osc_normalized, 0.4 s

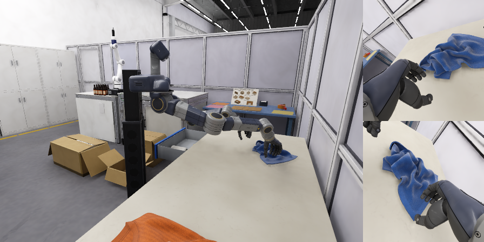R 722 -182 858, 0 6 -100, 85 53 4, 42, tips 15 18 124, 21 75 126, 4 75 125, -12 76 122, -27 78 109. L 655 44 888, 16 -7 -98, -96 -24 -14, 46, tips 15 -16 124, 21 -78 125, 4 -77 126, -13 -78 122, -28 -81 109. Base. Camera 145 -1245 1346, 4 97 -25, 100 -4 1

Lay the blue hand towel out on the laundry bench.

[0.077, 0.051, -0.193, -0.041, 0.002, 0.028, 0.13, 0.000, 0.000, 0.000, 0.000, 0.000, 0.000, 0.000, 0.000, 0.000, 0.000, 0.000, 0.000, 0.000, 0.000, 0.000, 0.001, 0.001, -0.001, 0.000, 0.000, 0.000, 0.03, 0.000, 0.000, 0.000, 0.000, 0.000, 0.000, 0.000, 0.000, 0.000, 0.000, 0.000, 0.000, 0.000, 0.000, 0.000, 0.000, 0.000, 0.000]
